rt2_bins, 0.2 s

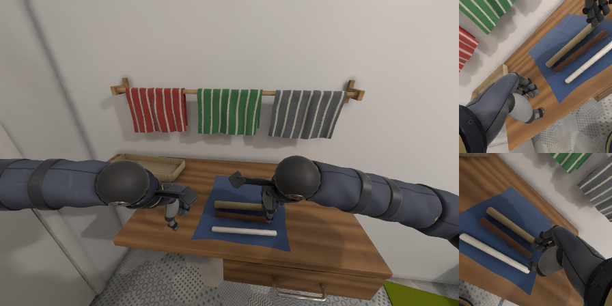R 490 -67 860, 0 1 -100, 100 1 0, 31, tips 15 24 125, 21 70 126, 4 69 125, -13 70 122, -28 72 109. L 447 169 859, 0 0 -100, -99 13 0, 30, tips 15 -24 124, 21 -69 125, 4 -70 125, -13 -70 122, -27 -72 110. Base. Head 5 28. Camera 141 8 1227, 88 8 -47, 9 -100 0

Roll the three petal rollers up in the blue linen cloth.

0 113 114 126 128 128 128 173 128 128 128 128 128 128 128 128 128 128 128 128 128 128 128 128 112 126 128 128 129 175 128 128 128 128 128 128 128 128 128 128 128 128 128 128 128 128 128 128 128 128
